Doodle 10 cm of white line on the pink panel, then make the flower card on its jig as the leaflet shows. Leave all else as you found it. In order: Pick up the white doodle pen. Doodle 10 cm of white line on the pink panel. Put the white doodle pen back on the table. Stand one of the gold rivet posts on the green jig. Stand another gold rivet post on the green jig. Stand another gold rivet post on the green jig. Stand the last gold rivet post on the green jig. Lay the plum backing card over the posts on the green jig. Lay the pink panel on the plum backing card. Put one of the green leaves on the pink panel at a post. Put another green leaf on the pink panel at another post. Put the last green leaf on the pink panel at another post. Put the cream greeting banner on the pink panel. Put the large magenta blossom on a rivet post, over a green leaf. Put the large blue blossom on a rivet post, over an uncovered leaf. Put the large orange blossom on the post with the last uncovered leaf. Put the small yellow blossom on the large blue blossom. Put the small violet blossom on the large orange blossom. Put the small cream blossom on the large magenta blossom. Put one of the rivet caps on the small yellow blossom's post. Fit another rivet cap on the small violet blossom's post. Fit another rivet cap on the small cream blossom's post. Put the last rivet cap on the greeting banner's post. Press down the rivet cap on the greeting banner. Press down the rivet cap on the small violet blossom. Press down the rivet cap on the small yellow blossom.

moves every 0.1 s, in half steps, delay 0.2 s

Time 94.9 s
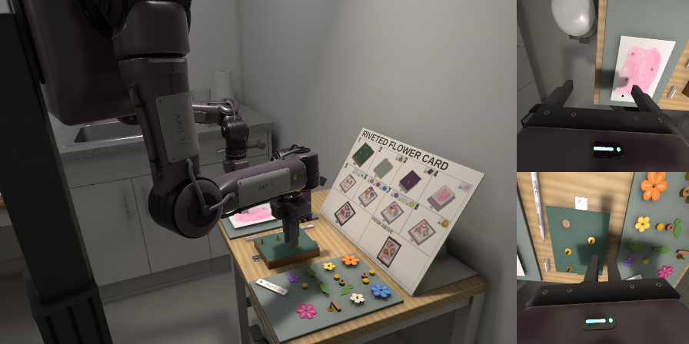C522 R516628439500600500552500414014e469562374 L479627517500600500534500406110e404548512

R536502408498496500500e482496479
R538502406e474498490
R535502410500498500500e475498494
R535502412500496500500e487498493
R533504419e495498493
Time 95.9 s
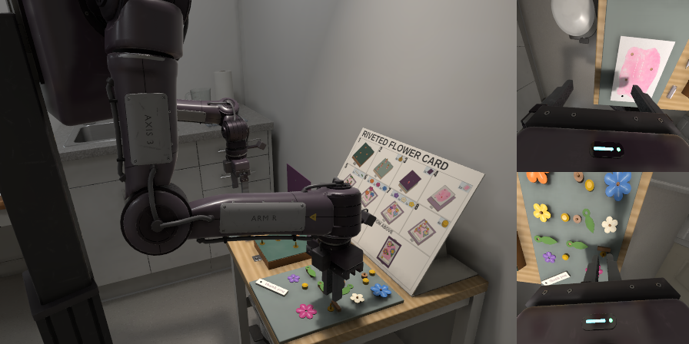C522 R533632397500600500556500417014e462560362 L479627517500600500534500406110e404548512

hold
hold
hold
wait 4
R498510500
R498522500
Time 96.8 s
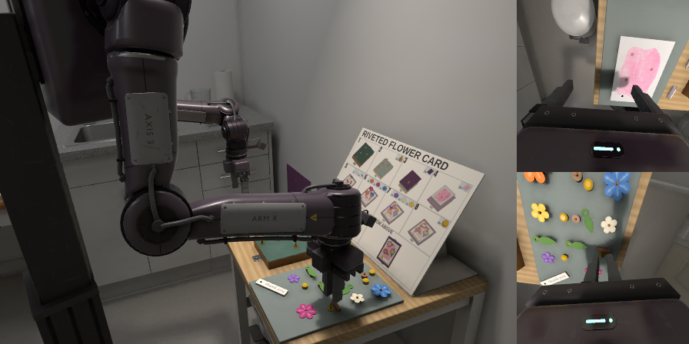C522 R533632398500600500556500417014e462560361 L479627517500600500534500406110e404548512

R496522499
R498516500
R498508500
hold
hold
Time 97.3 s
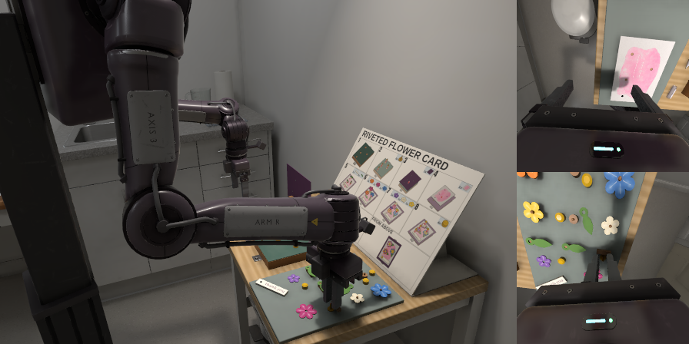C522 R533636398500600499556500417014e464559357 L479627517500600500534500406110e404548512

R500498500502498500495
hold
R498500500500500500495
hold
R498498500500500498497
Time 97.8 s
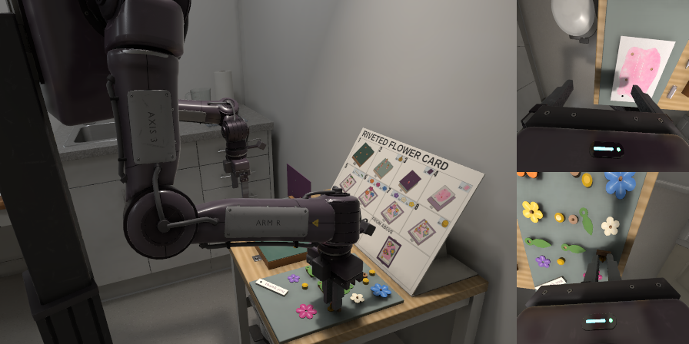C522 R533637398500600500557500418014e464559357 L479627517500600500534500406110e404548512

hold
R498498498500500500500
R498498498500500500497
hold
hold
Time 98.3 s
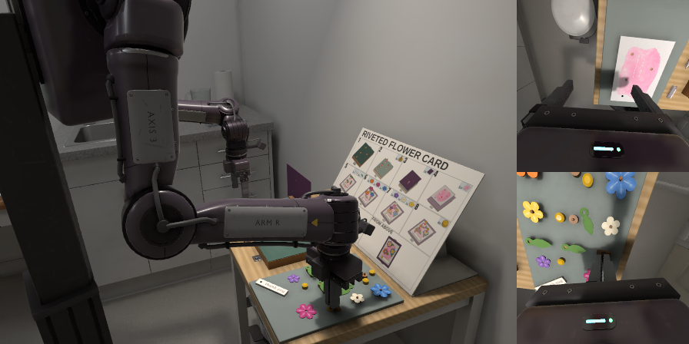C522 R533637398500600500557500418003e464558356 L479627517500600500534500406110e404548512

hold
R498500500500500500504
hold
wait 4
R498480502
R496462507
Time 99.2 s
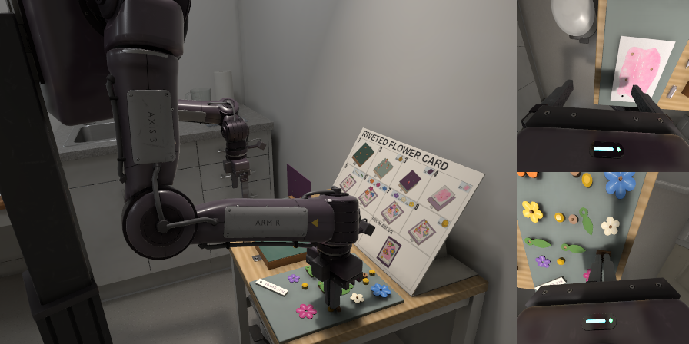C522 R533637398500600500557500418003e464558356 L479627517500600500534500406110e404548512

R492464537500502500500
R486474571
R481486590498504500500
R480492598
R480496598500504500500
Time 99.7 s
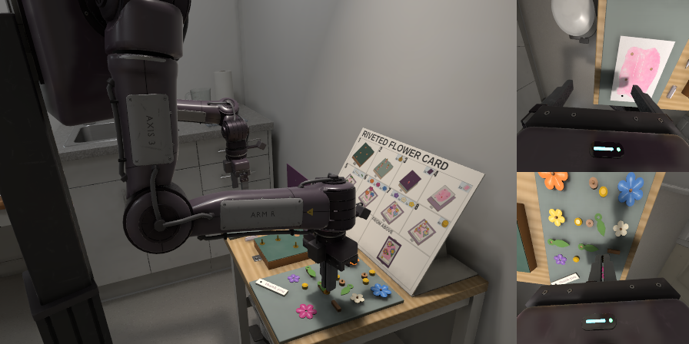C522 R531630406500600501556500417003e462561365 L479627517500600500534500406110e404548512

R480496596502504500500
R480496596502504500500
R480496598
R480494598500504500500
R482494596
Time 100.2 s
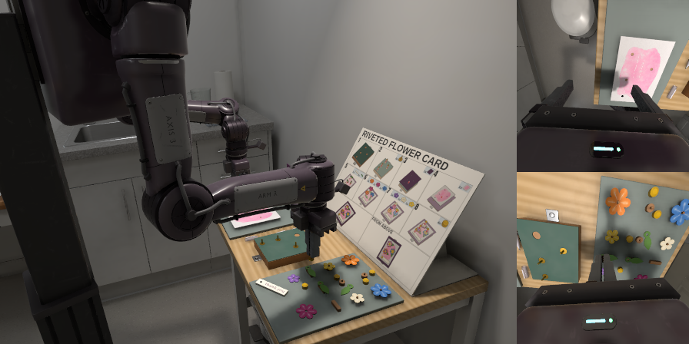C522 R526629434500600500553500415003e467562374 L479627517500600500534500406110e404548512

R483496593502502498500
R483498584502504498500
R487508558
R493516531
R497512512
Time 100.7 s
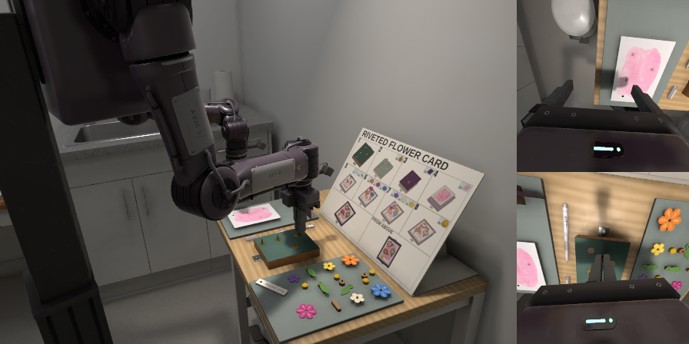C522 R522628460500600500550499413003e476561387 L479627517500600500534500406110e404548512

hold
hold
hold
hold
hold
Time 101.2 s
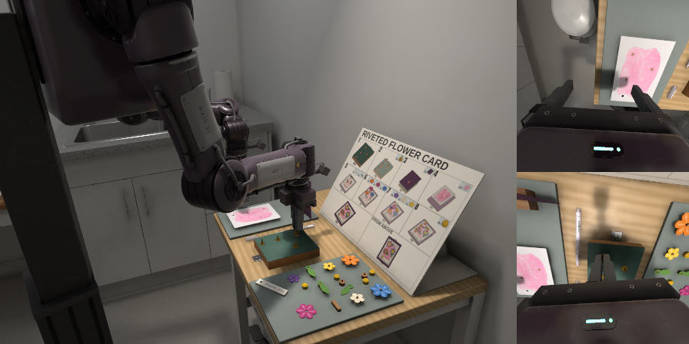C522 R521631465501600500550500413003e479560389 L479627517500600500534500406110e404548512

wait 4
R498506498
R501512496500502502500
R501510496
R500506498
hold
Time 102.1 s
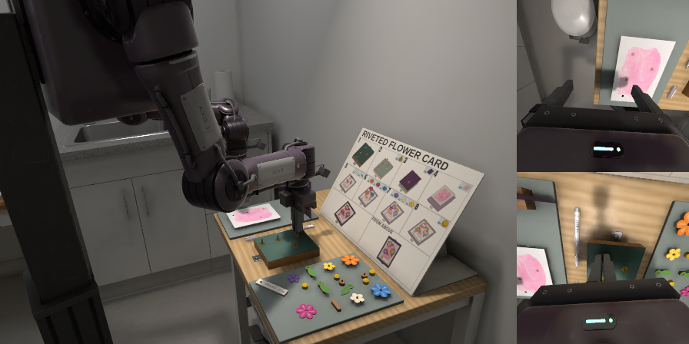C522 R521632465500600500549500413003e480560389 L479627517500600500534500406110e404548512

hold
hold
hold
hold
R497494497
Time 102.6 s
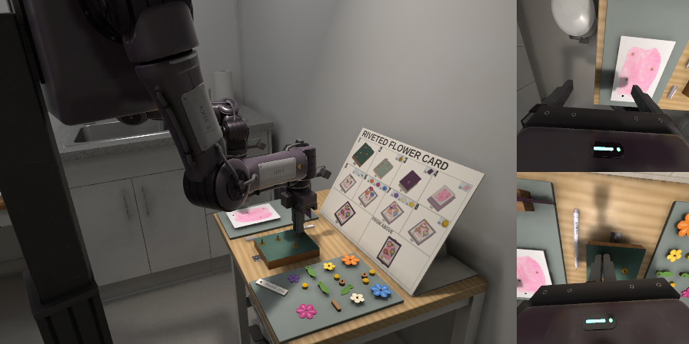C522 R522633465500600500549500413003e480560390 L479627517500600500534500406110e404548512

R497486497
R498486498
hold
hold
hold
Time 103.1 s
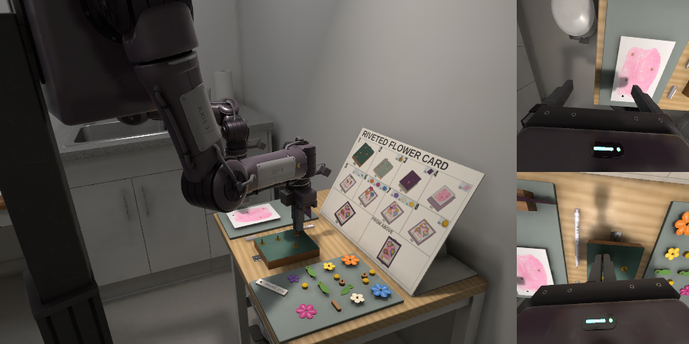C522 R521631465500600500549500413003e479560390 L479627517500600500534500406110e404548512

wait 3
R500504500
R502510500500498498500
R502510498
R502506498
hold
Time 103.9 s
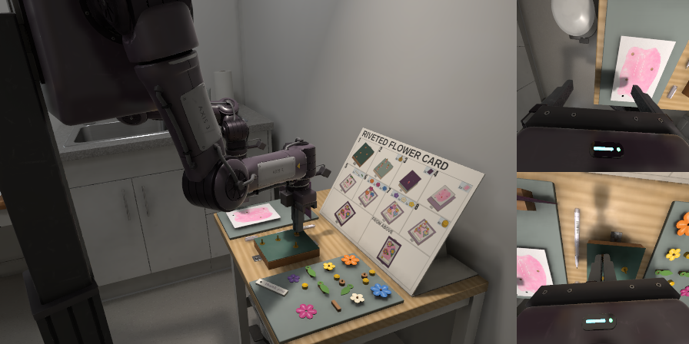C522 R521632465500600500550500413003e480560390 L479627517500600500534500406110e404548512

R498502500
hold
hold
R498502498
hold
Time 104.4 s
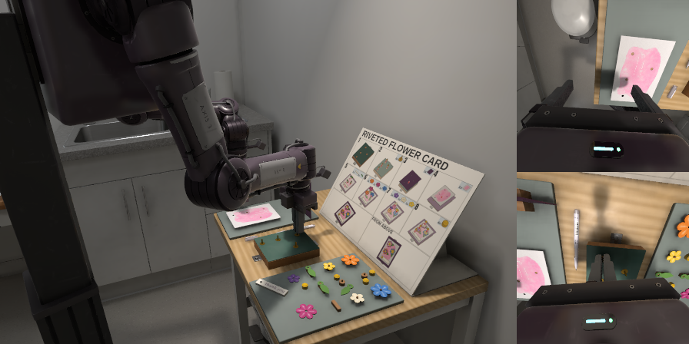C522 R522633465501600500550500413003e481560389 L479627517500600500534500406110e404548512

hold
R498502498500500500511
hold
hold
hold
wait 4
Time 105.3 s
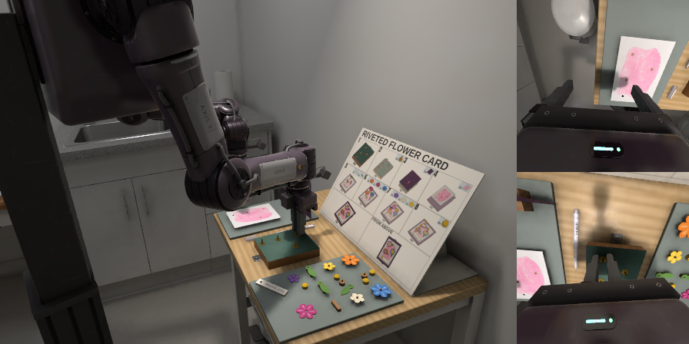C522 R522633465500600500550500413014e481560389 L479627517500600500534500406110e404548512

hold
hold
R498478500
R500458500504498499510
R505454505511490496500e495500495
R510460510518480494500
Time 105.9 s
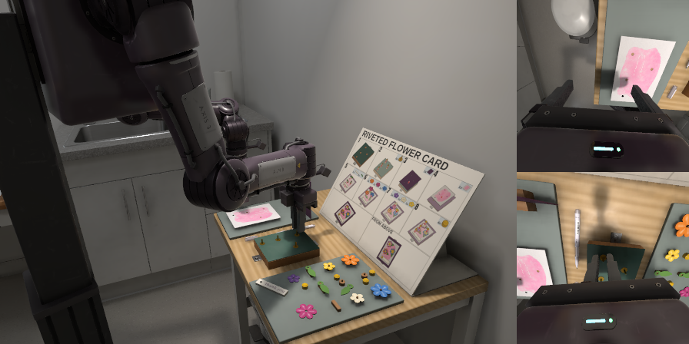C522 R522630465501600500550500413014e480560390 L479627517500600500534500406110e404548512

R513470513523476491500
R513478513525474491500
R513480513527474492500
R513478515527474492500
R511478515525474491500
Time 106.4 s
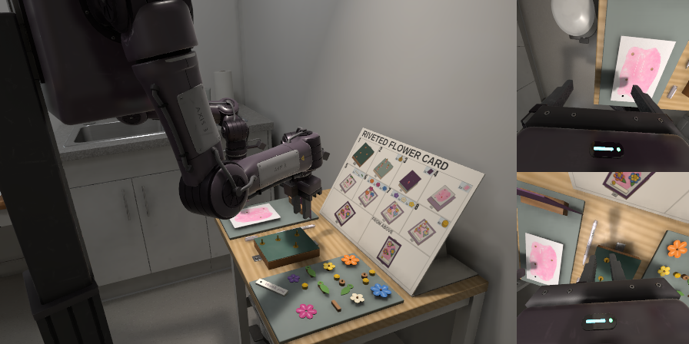C522 R525621469506598520567511427024e479561384 L479627517500600500534500406110e404548512

R511480515525474491500
R511482515525474491500
R511482515525474491500
R509482514527474492500
R509484514527474492500
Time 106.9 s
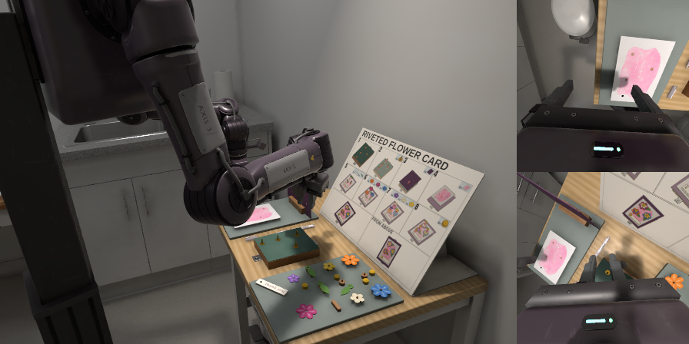C522 R529616474506589544584519450024e483560375 L479627517500600500534500406110e404548512

R509486514525476491500
R509486514525476491500
R509488514527474492500
R509490512525474491500
R507490514525474491500
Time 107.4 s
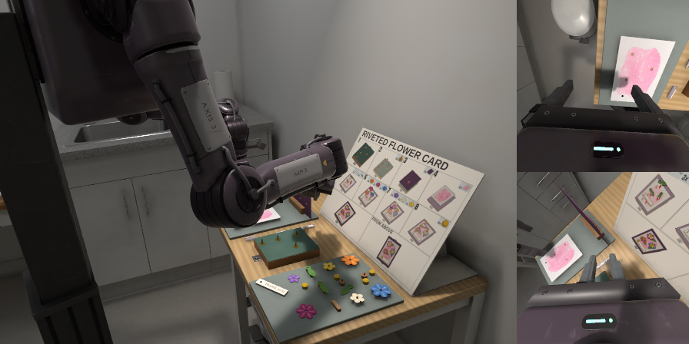C522 R531612478499576565595521477024e487558371 L479627517500600500534500406110e404548512

R507492514525474491500
R508494512525476491500
R508494512527476492500
R505494513527474492500
R505494513525474491500
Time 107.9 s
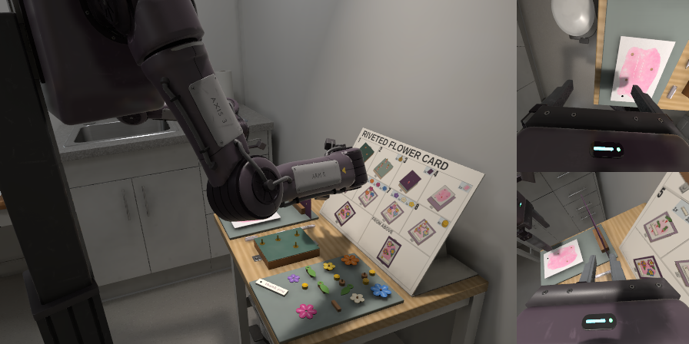C522 R534610482487559580599514506024e493556372 L479627517500600500534500406110e404548512

R503496515523474491500
R500498516523478491500
R497502520516484493500
R493504521509490496500
R493502513
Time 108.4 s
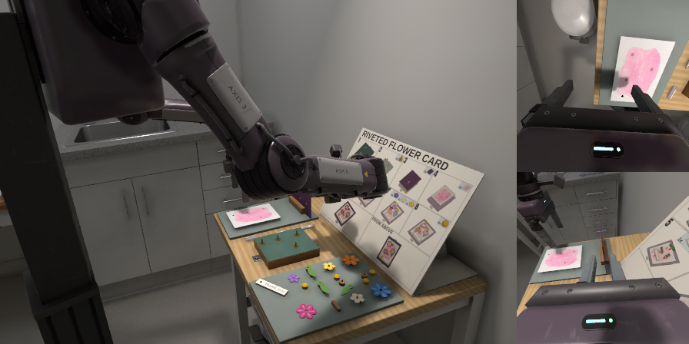C522 R536610487472541587595501530024e503551380 L479627517500600500534500406110e404548512

hold
R498498498500500500500
hold
hold
R493502511
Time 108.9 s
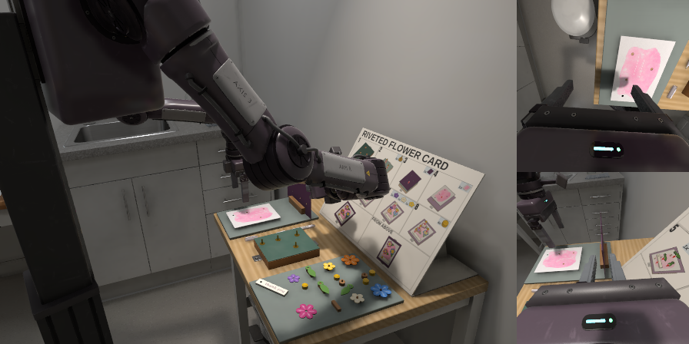C522 R535611489469539587594499533024e506549385 L479627517500600500534500406110e404548512

R489506520
R486508524
R490508518
R493502511
hold
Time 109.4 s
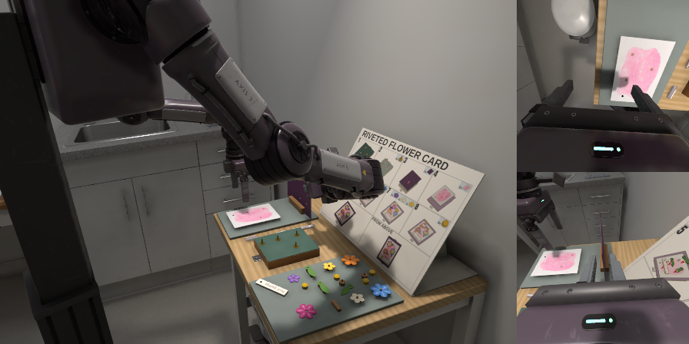C522 R533613494469539587594500534024e506549389 L479627517500600500534500406110e404548512

hold
R497498495500500500476
hold
hold
hold
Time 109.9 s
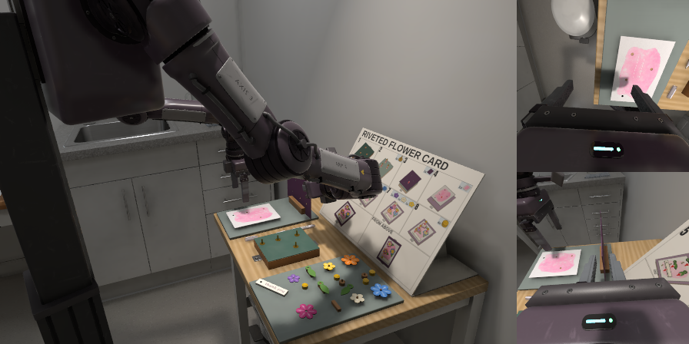C522 R533613495469539587594499534024e506549390 L479627517500600500534500406110e404548512

hold
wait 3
R498498500
Re515490499
Re521488490
Re521488488
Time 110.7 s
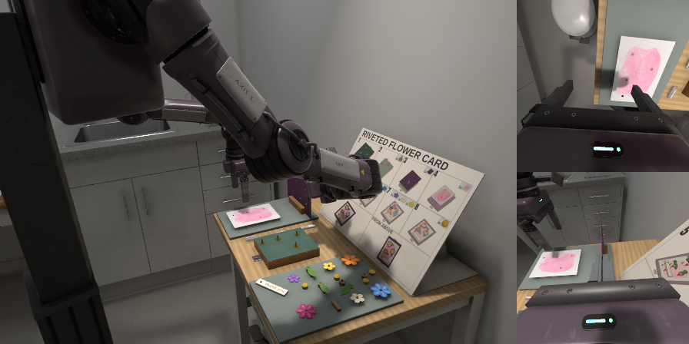C522 R533613495469539587594500533001e506548390 L479627517500600500534500406110e404548512

Re521486490
R498498498e520486492
Re520486492
R498490498
R498472498e512492482
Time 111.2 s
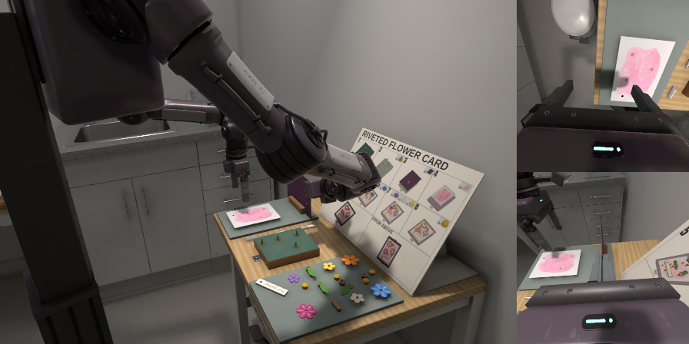C522 R533613495469539587594500534001e511545386 L479627517500600500534500406110e404548512

R493454494500504502500
R483444486502510509500
R472448477505518515500
R468466470506524520500
R464482467507528524500
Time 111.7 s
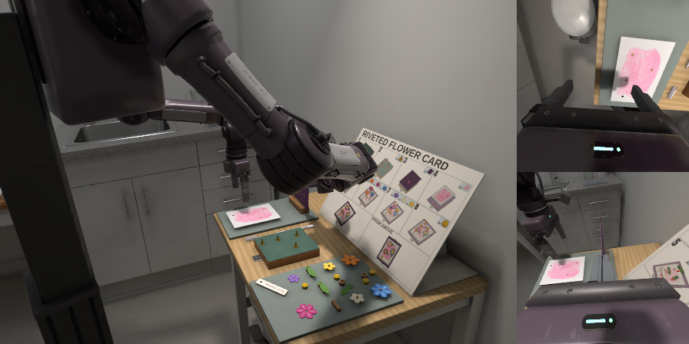C522 R531603493472537589596504528001e512545375 L479627517500600500534500406110e404548512

R464490467507528524500
R466490468507528524500
R466490468507528524500e442510448
R464490467507528524500
R467492466507528524500
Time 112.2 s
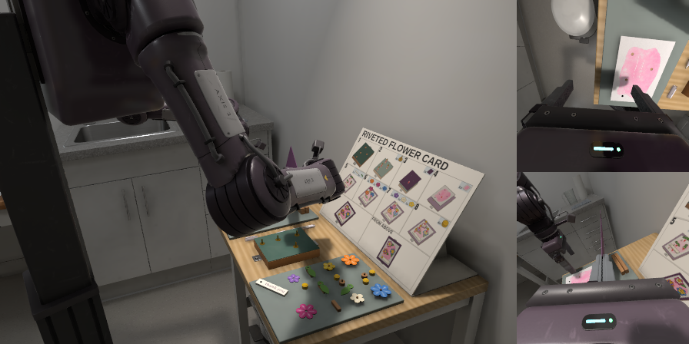C522 R522599484490528595597525503000e495552357 L479627517500600500534500406110e404548512

R465494465507528524500
R467498466509526525500
R471500467511526525500
R473504465511526523500
R475506466511524523500
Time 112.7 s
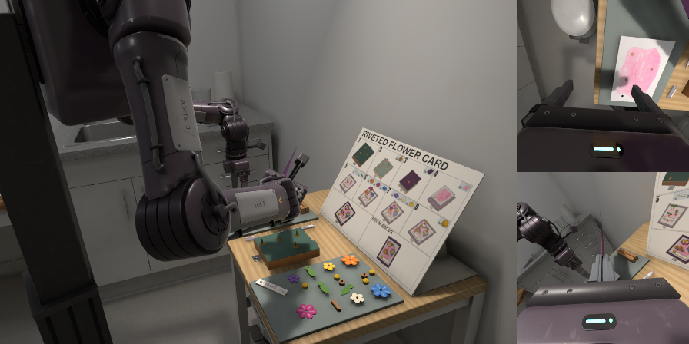C522 R513597475510521597586548481000e476553345 L479627517500600500534500406110e404548512

R477510466513524525500
R477512464515524524500
R477516464517524524500
R479520464517524524500
R484522463517522522500
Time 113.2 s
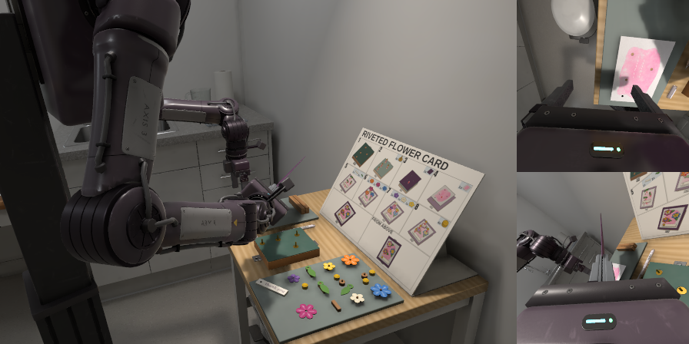C522 R506600465529514595566569470000e457551341 L479627517500600500534500406110e404548512

R486524464519522523500
R488528464519522523500
R488530464519520523500
R490530465521520523500
R490530463522522521500
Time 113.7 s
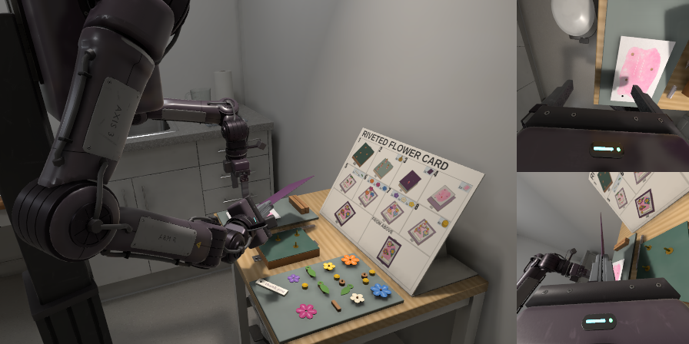C522 R502608455546506588541587473001e442549344 L479627517500600500534500406110e404548512

R490532463522522521500
R490532463521520523500
R490532463521520523500
R490536463520520521500
R490542465520520521500
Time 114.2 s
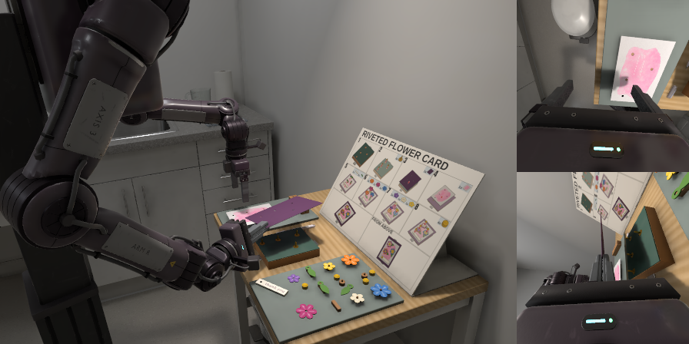C522 R499616445562500578517598486001e432549352 L479627517500600500534500406110e404548512

R490544471516516518500
R494544482510510510500
R498536491505506505500
R501516496
hold
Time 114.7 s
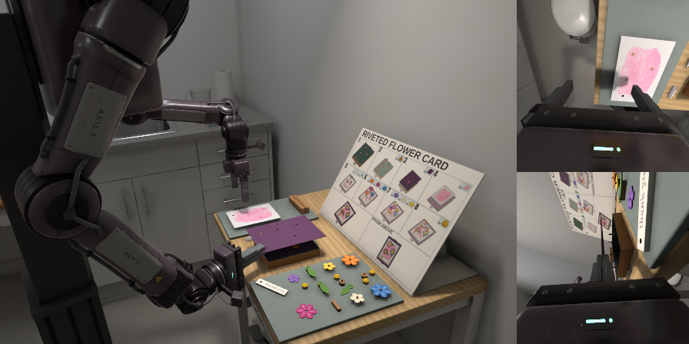C522 R497628438573500568501600500001e429551362 L479627517500600500534500406110e404548512

R498500498
hold
hold
hold
hold
R501500496
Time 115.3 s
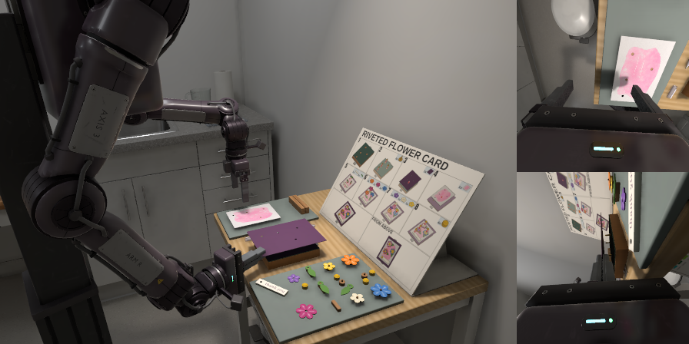C522 R497630438573500568500600500001e430552363 L479627517500600500534500406110e404548512

hold
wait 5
R498506500502498498500 L511506480
R498514500503498497500 L522514460
R500512498 L534522440
R500510498 L541526429
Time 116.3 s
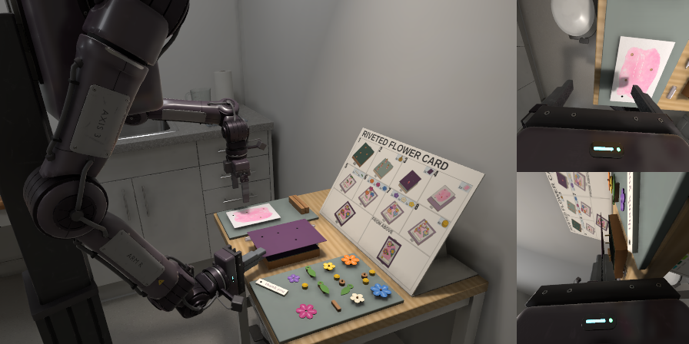C522 R497630438573500568500600500001e431553363 L480628516500600500534499406110e405548512

R500510498 L535522438
R500510498 L524516456
R498512500 L511508478
R498512500 L502500492500500500500
L498498500
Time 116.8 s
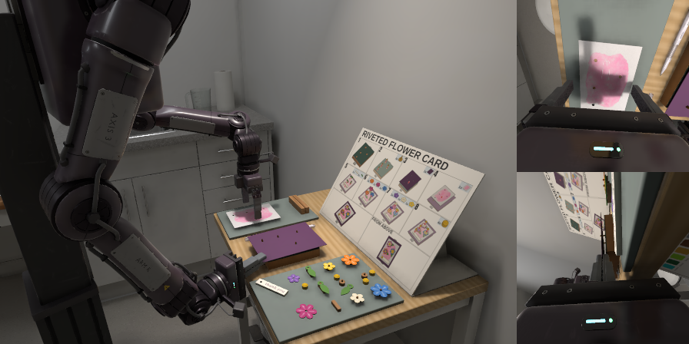C522 R497634438573498568501600501001e434555366 L489634500500600500534500406110e413551505

R498502500
hold
hold
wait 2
L498498502
hold
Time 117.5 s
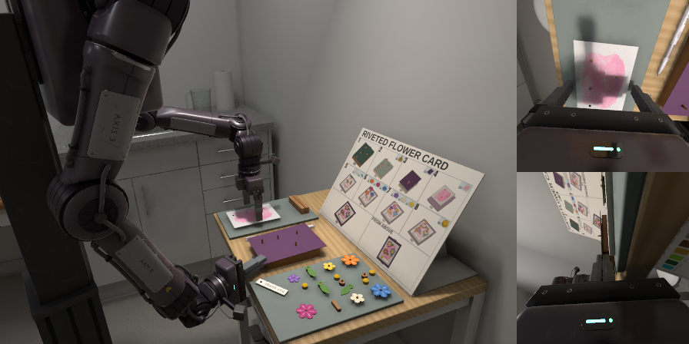C522 R497635438573498568502600501001e436556367 L489635500500600500534500406110e414551504

hold
hold
hold
hold
hold
R498502498500500502511
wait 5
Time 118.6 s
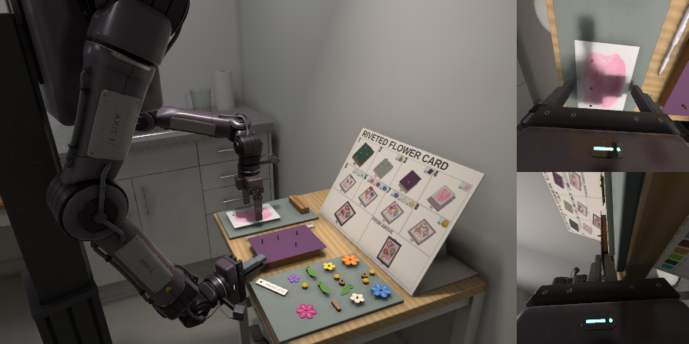C522 R497636438573498568501600501011e436556367 L489635500500600500534500406110e413551504

hold
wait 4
R488500489 L500508498
R478500481 L500516498
R477500476 L498516498
R480500479 L498512498
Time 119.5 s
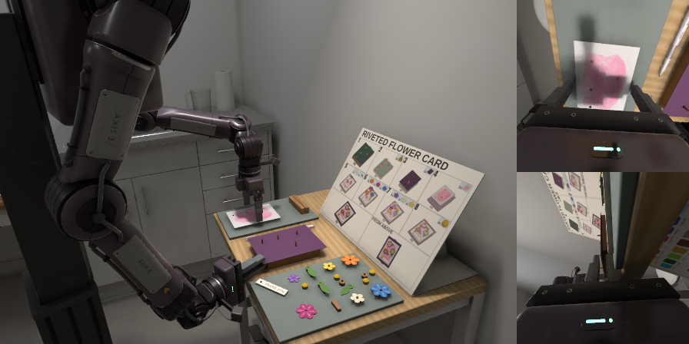C522 R496636437573499568501600501011e435555366 L489636500500600500534500406110e414551504

R487500487 L498506498
hold
hold
L498498500502500500460
L498498500502500500460
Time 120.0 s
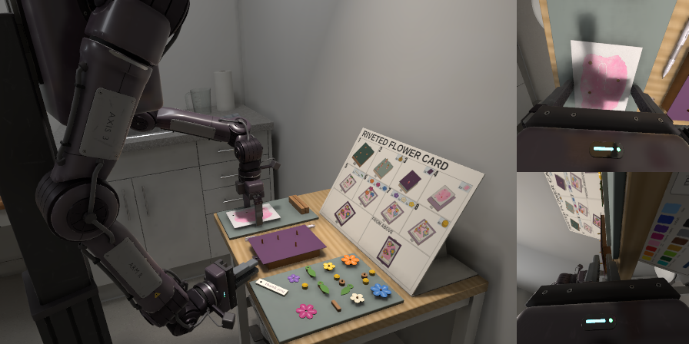C522 R492636433573499568501600501011e434554364 L489638500500600500534500406110e414551504

L498498498500500500460
hold
L500500498500500500490
L500500500500500500490
L498498500500500500490
hold
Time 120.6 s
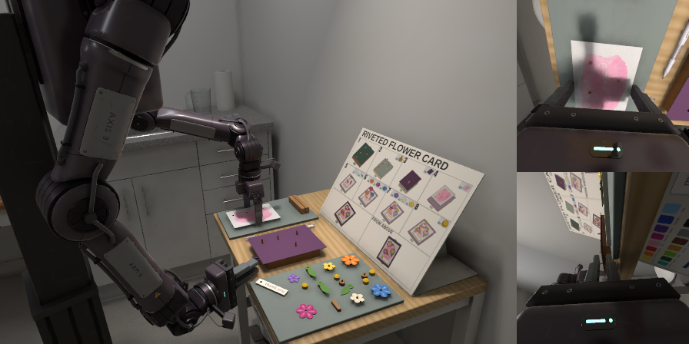C522 R492636433573498568501600501011e434554364 L489638500500600500534500406106e414551504

hold
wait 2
R497480495 L501476496
R496460491496496499512 L504454491
R501450488485490501500 L516452465
R509448488478484505500 L532460433e539500472
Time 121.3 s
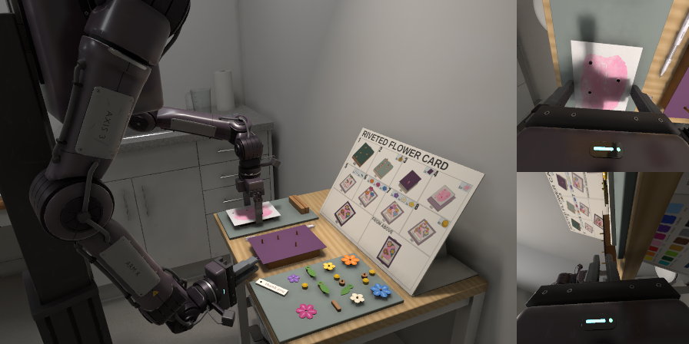C522 R492633433573499569501600501011e432553363 L489635499500600500534500406106e414551504

R515458489474480506500 L547476412
R521470490472478504500 L553492403
R522478493472478504500 L552500399
R520482492470480505500e523476446 L551500401
R520484492470480505500e528480449 L551498405
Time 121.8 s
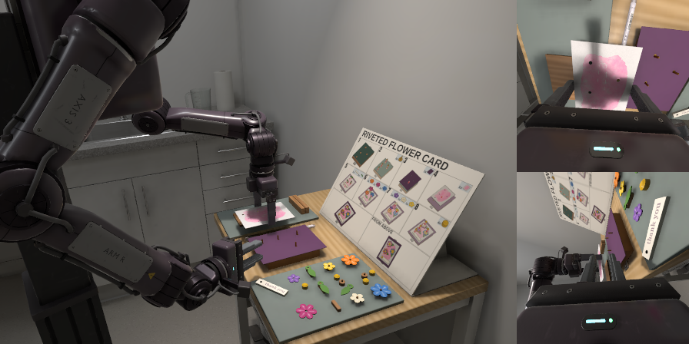C522 R496622430559519578499597477023e426542346 L500628479499600500534501406106e424552495

R521488490472480506500 L545500412
R521492488470480505500 L533508436
R521494488470480505500 L519514461
R521498488470482505500 L506512483
R524500487468482505500
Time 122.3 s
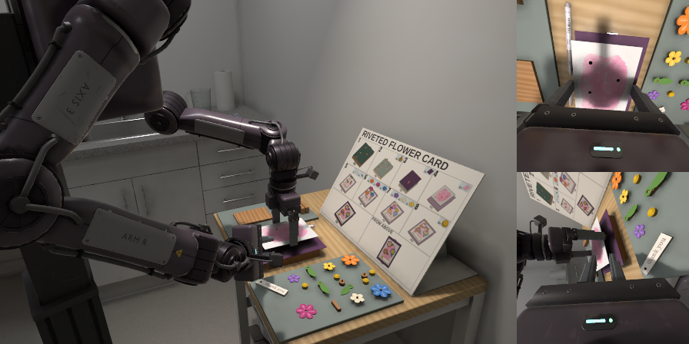C522 R502619427542545579500587450023e433536332 L512630456499600501534501406106e437548482

R524500485468482505500
R524502483468484505500
R525506481468484505500
R525508481468484505500
R525510481468484505500
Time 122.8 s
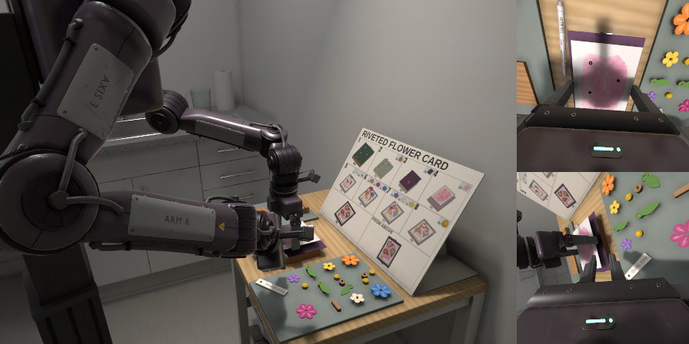C522 R509620423526570567506568427023e446535326 L512631455499600500534500406106e438548481

R525512479468484505500
R526512477468484507500
R526512477466484506500
R526512477466486505500
R526512477466486505500
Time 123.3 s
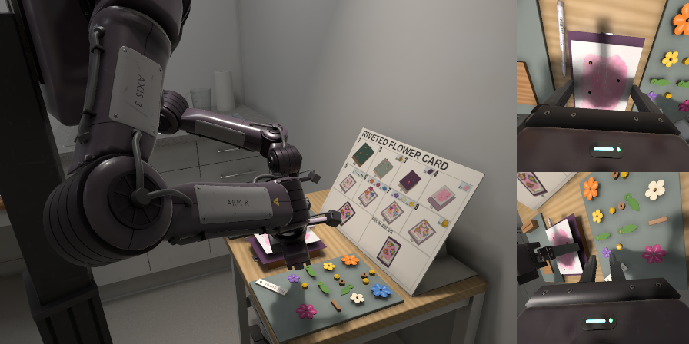C522 R517623417513588545516543411023e464538325 L513631455499600500534500406106e438548481

R526512477468484505500
R526512475468484505500
R526510475468486505500
R523508479470488505500
R516506485476490505500
